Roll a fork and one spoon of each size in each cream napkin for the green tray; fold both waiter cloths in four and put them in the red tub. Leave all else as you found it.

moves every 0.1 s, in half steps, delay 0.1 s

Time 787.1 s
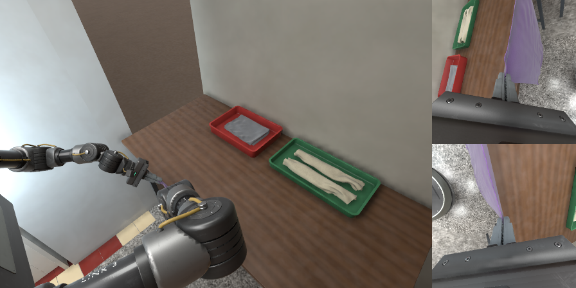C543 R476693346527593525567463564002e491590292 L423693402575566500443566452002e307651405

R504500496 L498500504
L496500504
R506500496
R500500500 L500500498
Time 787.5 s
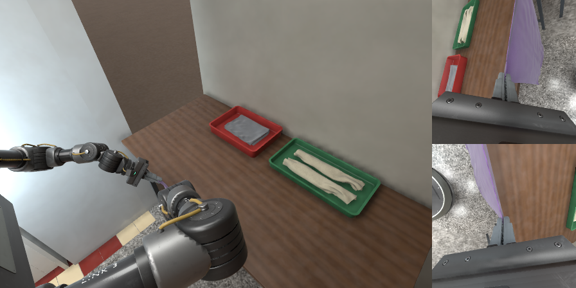C543 R476693346526593526567463564002e492590292 L423693403576565500443566452002e307651406

hold
hold
hold
hold
hold
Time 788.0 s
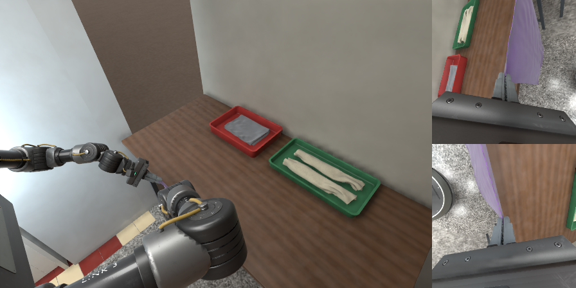C543 R476693346527593525567463564002e492590292 L423693402576566500443566452002e307651405

hold
R502504504502502498500 L502504504
R507508508 L507508508
R513516513502500498500 L515516513
R519522517502500498500 L519522517500498500500
R522528522504500496500 L524528520e525518484
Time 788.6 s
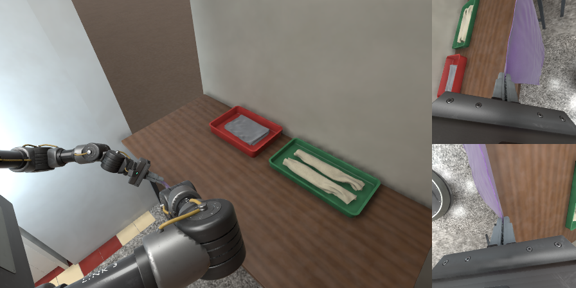C543 R478695347528592526567462563002e491592292 L425695404576565500443566452002e308652405

R524530524 L526528522500498502500e528524478
R524528524504500496500 L526528522500498502500e530522478
R524528524504500496500 L526528522e532520478
R526526526506500494500 L526528524500498502500e534518477
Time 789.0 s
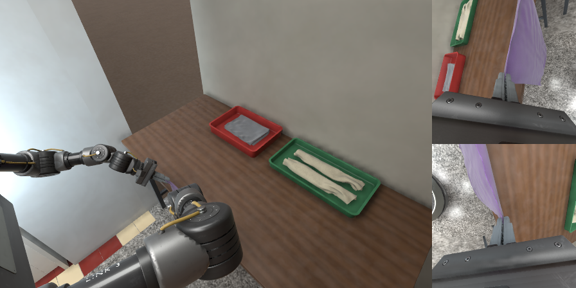C543 R482701352530591528567459562002e490596294 L430701408575566501443566451002e314655402

R526526526506500494500 L528526524498498502500
R528524526506500494500 L528524526498496502500
R528520528506500496500e494528498 L528522528496498502500
R528520528508500495500e495536492 L528520528496498502500
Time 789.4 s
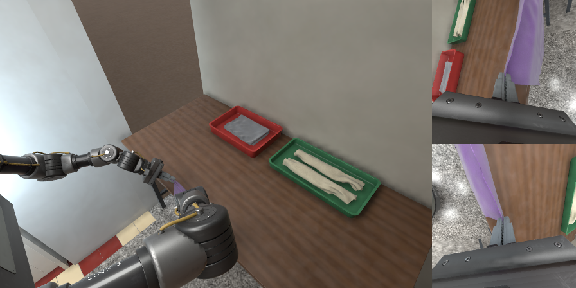C543 R487706357533589530565455561002e488600295 L435706413574567501443565449002e320657399

R530520528508500493500e494534494 L528520528496498502500
R530522528506500494500e490528503 L530520526496498502500
R530520528506500494500e487520511 L530520528496498502500
R530520528506500494500e487520509 L528520528496498502500
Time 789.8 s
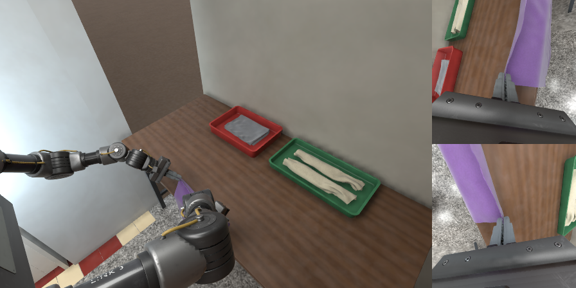C543 R493710362536587533564451559002e487606295 L440710418573568500442562447002e328656400

R530518528508500493500 L530518530
R530516530508500493500 L530516530
R530514528507500491500 L530514530
R532508528507500491500 L530510528
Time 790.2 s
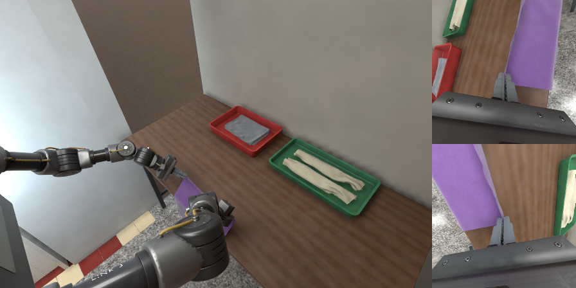C543 R499713367540584537562446557002e484610297 L446713423573568500442561446002e337654401

R528508526507500491500e488522503 L528508526
R524504522508500493500e494524496 L524504522
R517502515506500494500e496520494 L517502515
R511500507 L507502508502498500500
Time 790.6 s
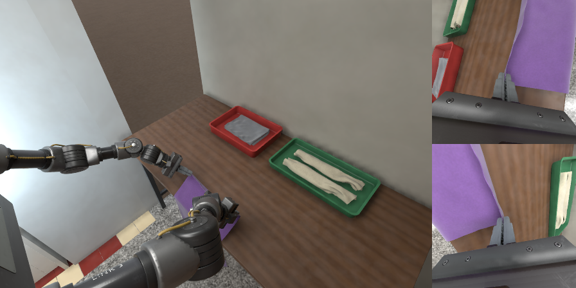C543 R504714372544580540559441555002e481614298 L451715428573568500442561446002e346650402

hold
hold
L500498500
hold
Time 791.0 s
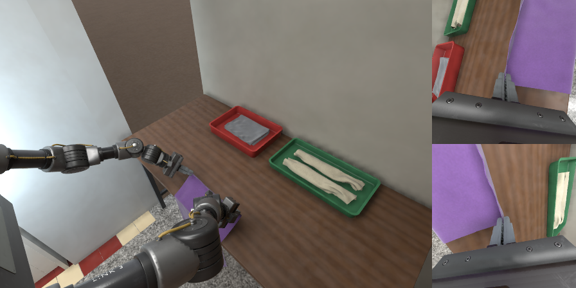C543 R504714373545580541558440555002e481615298 L452715429573568501443562446002e347650402

hold
hold
L500500500
hold
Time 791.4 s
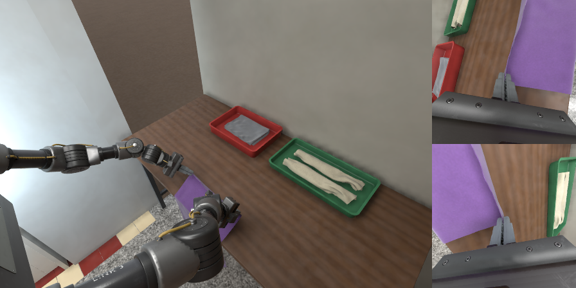C543 R504715373544580541558440555002e481615298 L452715429573568501443562446002e347650402

hold
hold
hold
B506500500
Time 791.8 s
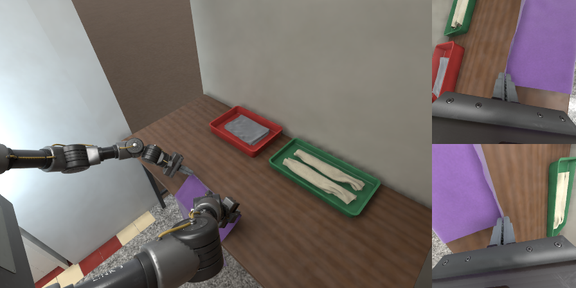C543 R504714373545580541558440555002e481615298 L452715429573568501443562446002e347650402

B517500500
B532500500
L506506506498500500500 B544500499
L509508507 B554500499
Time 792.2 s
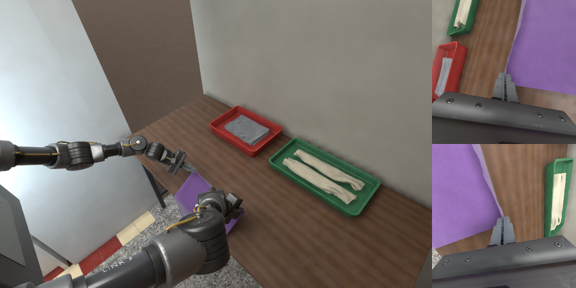C543 R510713378545579541558439554002e486615302 L457714434573568501443562446002e352650406

B559500499
B561500500
B555500500
R496496496502500500500 B548500500
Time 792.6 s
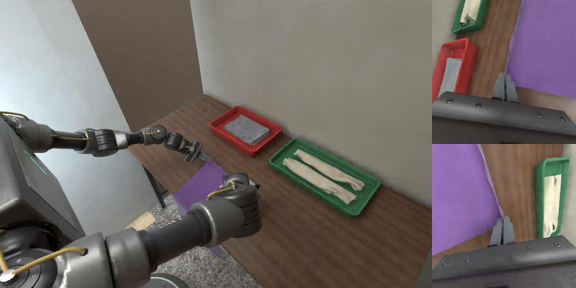C543 R529715395544580541558440555002e503615318 L476715451573568500443562446002e369650422

B537500499
R498496496 B524500500
hold
hold
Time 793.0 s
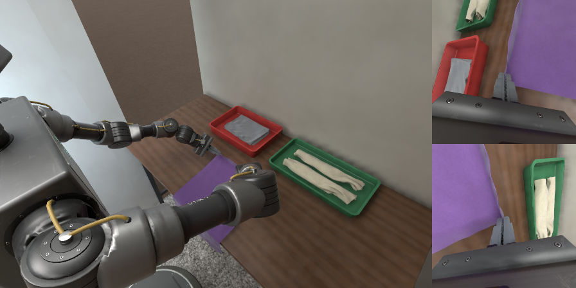C543 R539715404544580541559440554002e515615328 L487715460573568500443561446002e381650433

hold
hold
hold
hold
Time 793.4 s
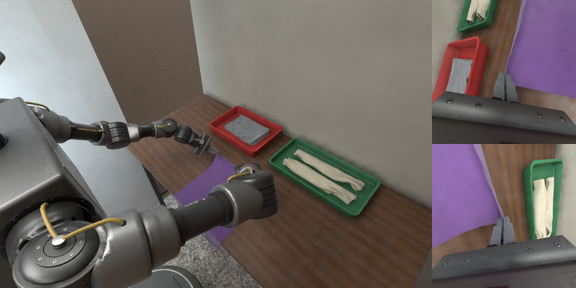C543 R538714403545579542558439554002e515615329 L485714459573568501443562446002e381650433

hold
hold
hold
hold
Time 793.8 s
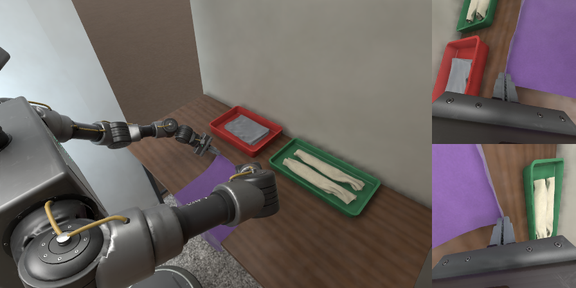C543 R538714404544580541558439554002e515615329 L486715460573568500443562446002e381650433

hold
hold
hold
hold
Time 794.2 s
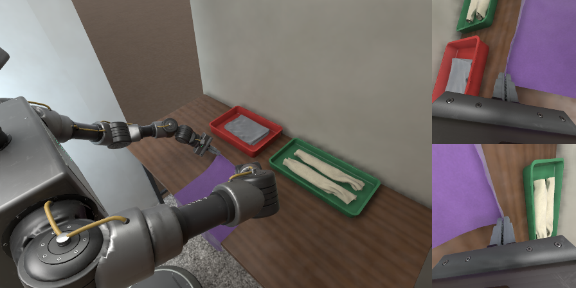C543 R538715404544580541558439554002e515615329 L486715460573568500443562446002e381650433

hold
hold
hold
hold
